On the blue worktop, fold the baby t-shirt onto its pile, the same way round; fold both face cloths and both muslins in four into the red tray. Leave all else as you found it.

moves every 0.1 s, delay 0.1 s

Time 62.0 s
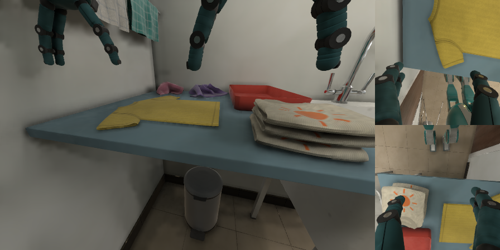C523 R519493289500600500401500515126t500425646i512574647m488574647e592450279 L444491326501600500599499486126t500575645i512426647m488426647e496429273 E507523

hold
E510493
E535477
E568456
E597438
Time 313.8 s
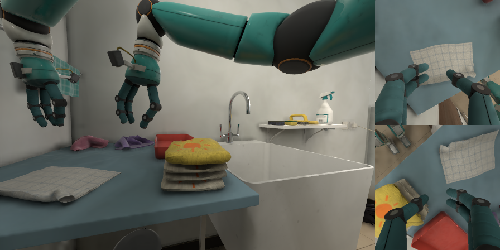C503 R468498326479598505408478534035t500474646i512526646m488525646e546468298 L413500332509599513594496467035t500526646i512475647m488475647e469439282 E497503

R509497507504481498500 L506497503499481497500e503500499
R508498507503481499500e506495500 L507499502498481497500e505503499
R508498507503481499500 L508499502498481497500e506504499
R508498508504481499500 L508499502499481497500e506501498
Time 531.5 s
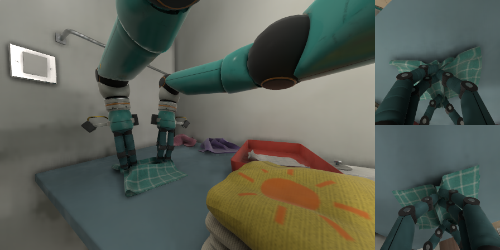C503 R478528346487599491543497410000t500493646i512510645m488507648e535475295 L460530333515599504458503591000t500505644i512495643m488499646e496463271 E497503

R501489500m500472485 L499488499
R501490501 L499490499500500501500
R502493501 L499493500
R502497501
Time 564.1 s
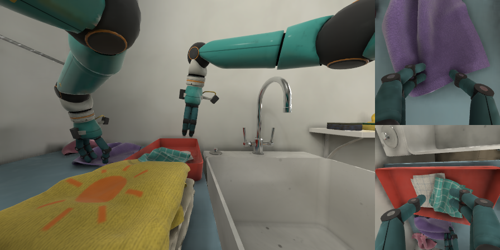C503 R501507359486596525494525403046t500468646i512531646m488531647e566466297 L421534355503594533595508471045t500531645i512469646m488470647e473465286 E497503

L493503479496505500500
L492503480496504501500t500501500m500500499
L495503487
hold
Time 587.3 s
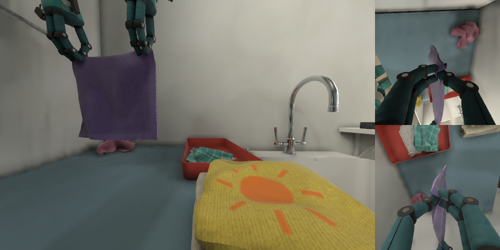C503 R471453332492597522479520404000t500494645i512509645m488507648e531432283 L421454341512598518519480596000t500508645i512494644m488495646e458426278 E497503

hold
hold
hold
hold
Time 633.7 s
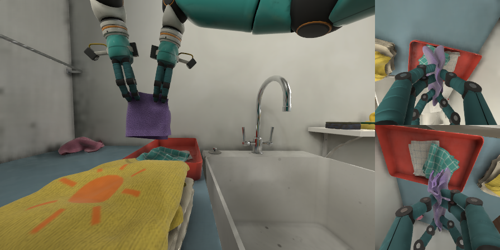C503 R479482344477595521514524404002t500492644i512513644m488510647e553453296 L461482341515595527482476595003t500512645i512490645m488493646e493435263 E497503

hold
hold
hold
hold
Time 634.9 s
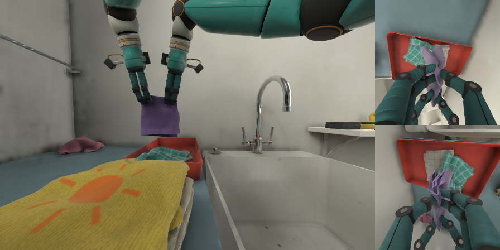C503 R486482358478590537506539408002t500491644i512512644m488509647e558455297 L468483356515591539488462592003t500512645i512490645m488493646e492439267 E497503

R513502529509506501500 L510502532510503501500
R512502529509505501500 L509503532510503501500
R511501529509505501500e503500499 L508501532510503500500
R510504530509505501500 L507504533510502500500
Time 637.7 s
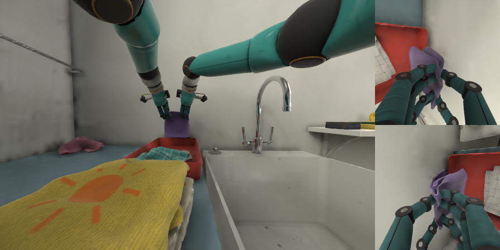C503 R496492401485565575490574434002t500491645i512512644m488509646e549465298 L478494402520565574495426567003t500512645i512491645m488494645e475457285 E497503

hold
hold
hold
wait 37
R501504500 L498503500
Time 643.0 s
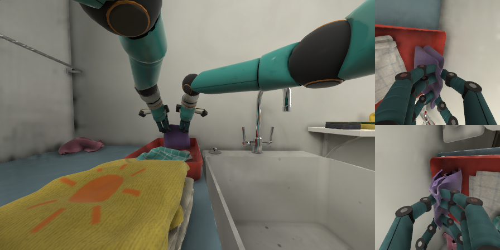C503 R496509395486567573491573432002t500491645i512512644m488508646e557474298 L477511395520567572495428569003t500512645i512491645m488494645e482462282 E497503

R501507483496500501500 L498507484496500500500
R501507484496500500500 L498507485496500500500
R501508484496500500500 L498507484496500501500e509495493
R501509485495500500500 L499508485496500501500e507495495
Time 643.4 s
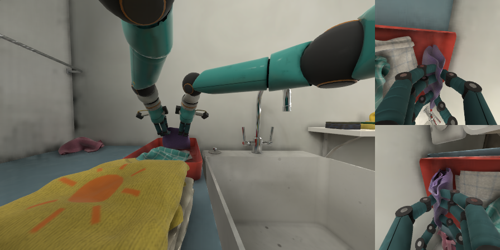C503 R496512388485570569490569428002t500491645i512512644m488509646e562474298 L477514389520571568495432573003t500512645i512491645m488494645e487461279 E497503

R501510485495500500500t500528483 L499508486496500500500
R501511486495500500500 L498511486495500500500
R501512487495500500500 L498511487495500500500
R501513489495500500500 L499512489495500500500
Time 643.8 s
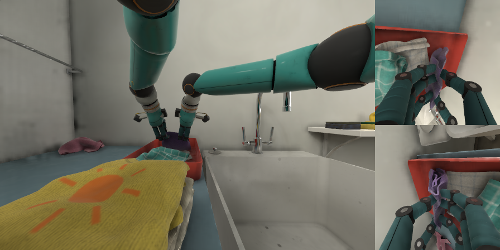C503 R496516383484574565491564424002t500491645i512512644m488509646e564475298 L477518383520575563496436577003t500512645i512491645m488493646e489460277 E497503

R501513490494500500500 L499512490495501501500
R501511492495500500500 L498511492495501501500
R501508494496500500500 L498508494497500500500
R501505496 L498505497498500500500
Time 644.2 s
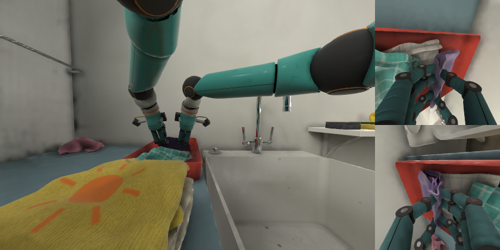C503 R496521379484579560491559420002t500492645i512512644m488509646e565477298 L477523379520579558497441581003t500512645i512491645m488493646e489461277 E497503

hold
hold
hold
R501501497 L499501497
R501502494 L498501494
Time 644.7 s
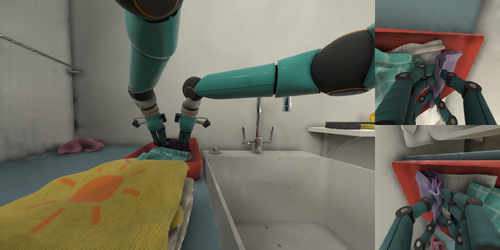C503 R495522378484580558491558419002t500492645i512512644m488509646e565477298 L477524378521580557497442582003t500512645i512491645m488493646e490461276 E497503

R501502492 L499501492
R501502492 L499501493
L499501495
hold
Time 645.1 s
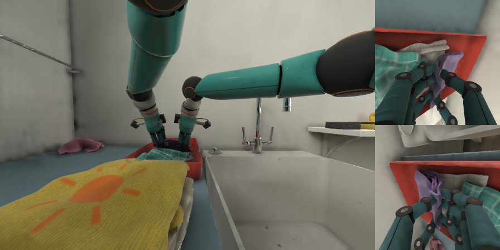C503 R495523375484579559491558419002t500492645i512512644m488509646e567478298 L477524375521580557497442582003t500512645i512491645m488493646e492461275 E497503

hold
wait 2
R501500498t500524486i500487495m500479490 L498498499t500476486i500515492m500518490
R501499497t500507495i500498499m500495496 L498498498t500491495i500502498m500503497
R501499496t500487500i500511502m500512500 L499498497t500510500i500487501m500485500
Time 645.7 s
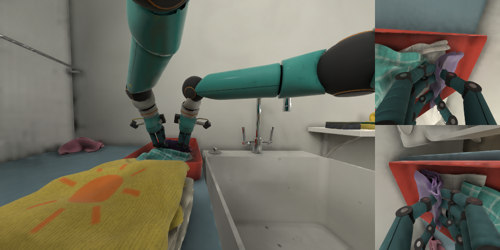C503 R495523374484580558491558419003t500491645i512513644m488509646e567478298 L477524375521580557497442582004t500512645i512490645m488492646e492461274 E497503

R501498495t500480501i500515502m500519500 L499498496t500517501i500482502m500480501
R500497494t500478501i500516502m500521501 L499497495t500519501i500482502m500480501
R499496494499500500500i500510501m500513501 L501496494499500500500t500513501i500488501
R499496494t500495500i500504500m500505500 L501496493t500504500i500496500m500495500
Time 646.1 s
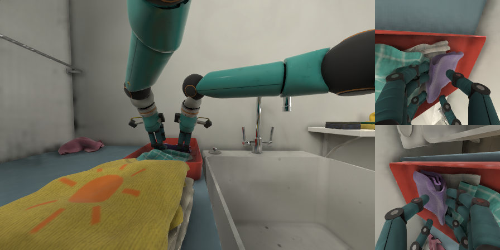C503 R496522372484580558491558419038t500472645i512527647m488527647e568477298 L476523373520580557497442582037t500528645i512474647m488474647e493460273 E497503

R499496494498499500500t500501500 L501496493498500500500
R500496493i500499500m500499500 L500496493m500501500
R500495492497500500500 L499495493498500500500
R500495492497500500500 L500495492497500500500m500501500
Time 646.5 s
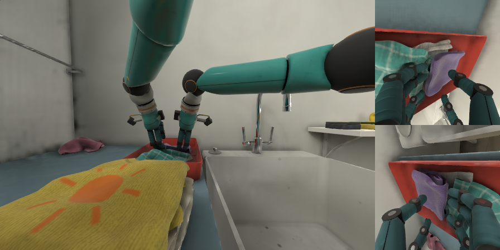C503 R496520369484582555492555417041t500471645i512529647m488528647e569476298 L476521369520581555497445583041t500530645i512471647m488471647e495459271 E497503

R499494491497500500500 L500494491497500500500
R499493490497500500500 L500493490497500500500e502491496
R500492490497500500500 L500492490497501500500
R500490491497500500500 L500490491496501500500
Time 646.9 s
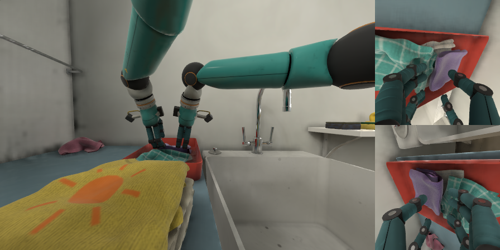C503 R495517365484584552492551415040t500471645i512528647m488528647e570474297 L476518365520584551498448586041t500530645i512471647m488472647e496456269 E497503

R500491492496499500500 L500492491495500500500
R500493495497499500500 L500493496497500500500
L499497499
hold
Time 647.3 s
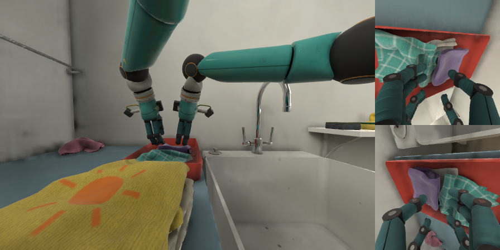C503 R495514362483586549493548413040t500471645i512528647m488528647e570472297 L476516363520586547498452588041t500530645i512471647m488472647e496454269 E497503

L500500500
hold
hold
R499500500
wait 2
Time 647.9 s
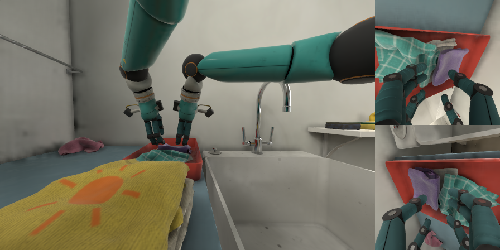C503 R495514362483586549492548413040t500471645i512528647m488528647e570472297 L476516363520586547498452588041t500530645i512471647m488472647e496454269 E497503

hold
R501495501498500500500 L499495501498500501500
R502489502496500499500 L498489501497500501500
R503482503495500499500 L497482503495500501500
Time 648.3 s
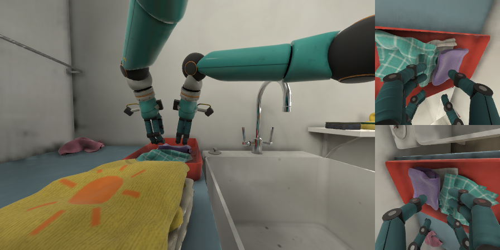C503 R495513362483587547492546412040t500471645i512528647m488528647e570472297 L476514363520587545499454589041t500530645i512471647m488472647e496454269 E497503

R503478503494500498500 L496479503493500502500
R504476504493500498500 L495477504493500502500
R504477504492500498500 L495478503493500502500
R504481503494500498500 L496481503494500502500
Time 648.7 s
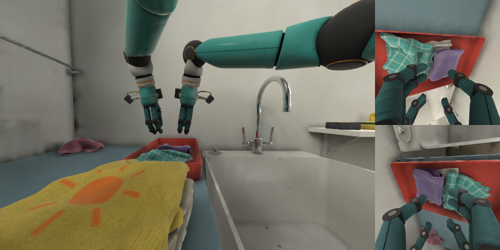C503 R497503364486592536494536407040t500471645i512528647m488528647e564465298 L474504364517592536500464593041t500530645i512471647m488472647e489449274 E497503

R503486502496500499500 L498486502496500501500
R502493501 L499493501498500500500
hold
R500500500
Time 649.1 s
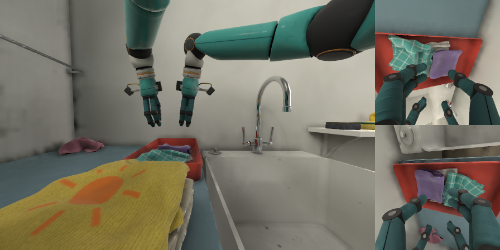C503 R498499364486593533494532406040t500471645i512528647m488528647e562462298 L473500365516593532500468595041t500530645i512471647m488472647e487448275 E497503

hold
L500500500500501500500t500496500i500504500m500504500
R502499500500501500500 L500500499500504501500t500495500i500505500m500505500
R504498499499502499500 L500500498500507503500m500505500e499495499
R505496497499503499500 L499500497501511504500t500495500i500505500m500505500
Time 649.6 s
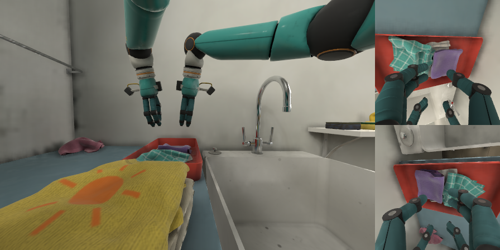C503 R499498364487594533493532406040t500471645i512528647m488528647e562462297 L473500364516594531506468594033t500525645i512475646m488476647e486447275 E497503

R506495496499503500500 L499499496501514505500t500496499i500503499m500503499
R507495496499503500500 L499501496501516506500t500488496i500509497m500509497
R507495496499503500500 L499501497501516506500t500497500i500502500m500502500
R507495496499503500500 L499501496501516506500t500492498i500506499m500507499
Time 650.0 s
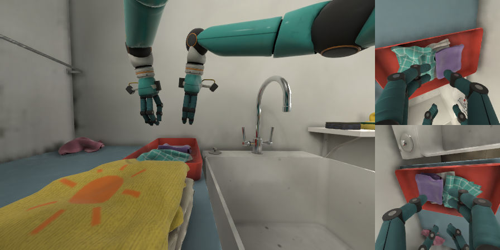C503 R501496362489594532489531406040t500471645i512528647m488528647e564461297 L472500363515594530530467589018t500517643i512482645m488482645e487447275 E497503

R507495496499504500500 L499500496501516506500t500505503i500497502m500497502
R507495496499504499500 L499500496501516505500t500505502
R507495496499503499500 L499501496500515505500t500506502
R507495496499503500500 L499501496500515506500
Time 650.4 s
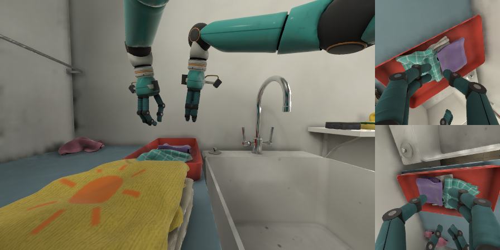C503 R504494360491595531484530406040t500471645i512528647m488528647e566460297 L472500361515595528550468580023t500520646i512480646m488480647e487447274 E497503

R507495496499503500500e507494498 L499501496501516506500m500499500
R507495496499503500500 L499501496501516505500e501497498
R507495496499503499500 L500501496501516505500e500497500
R507495496499504499500 L499500497501516505500e500497499
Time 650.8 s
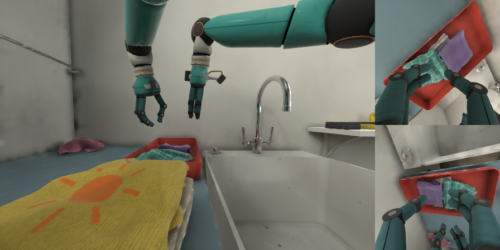C503 R508492358493595530480528406040t500471645i512528647m488528647e569457296 L472501359513596526573473563026t500522646i512479647m488479647e488446274 E497503

R507495496499504500500 L499501497501516505500
R508496495498503500500 L499502496500516504500
R508494496499503500500 L499500496500516504500
R507494496499503500500 L498501496501516505500
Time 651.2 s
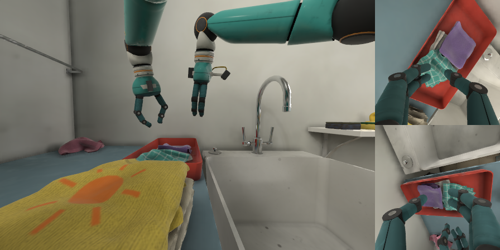C503 R511489356495595529475527407040t500471645i512528647m488528647e571456296 L471501358513596524587478543026t500522646i512479647m488479647e488446274 E497503

R507495496499503499500 L498502496501517505500
R507495496499503499500 L499502497500517505500
R506495496499503500500 L499502497500516504500
R506495496499504500500 L500502497501516504500e501497498
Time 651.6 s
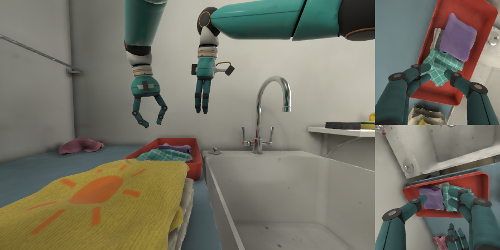C503 R514487355497596528471526408040t500471645i512528647m488528647e572455295 L470502356512597522596483522026t500522646i512479647m488479647e488447273 E497503

R506496497499504499500 L500501496501516505500
R505496497499503500500 L500501496500516505500
R505496497499502500500 L501502496500516504500
R505497498499502500500 L501502496500516503500
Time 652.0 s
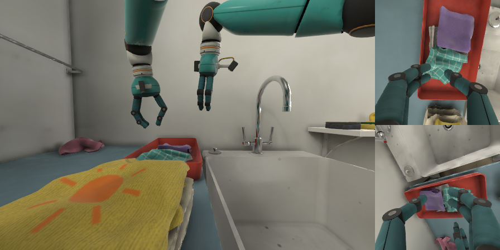C503 R516485353498596527467525409040t500471645i512528647m488528647e574454295 L470502355511597520599490498026t500522646i512479647m488479647e489446273 E497503

R504497498 L501502496500516503500
R504497497500502500500 L501502497500517504500
R505497497500502499500 L502502497500517504500
R505497498 L502502496500516504500e501498499
